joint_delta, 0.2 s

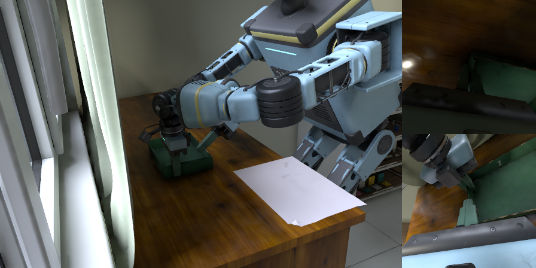R joints 91 7 -89 112 3 -96 106, 494 73 69, 82 15 -55, -3 -95 -30, 0. L joints 112 18 -91 76 82 -83 57, 579 81 20, 0 -1 -100, -3 -100 1, 6. Torso joints 341. Base. Camera 807 927 492, -32 -87 -38, -93 37 -6

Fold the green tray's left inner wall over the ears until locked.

R499501500500500502500500 L498500499498499502499501 B500500500
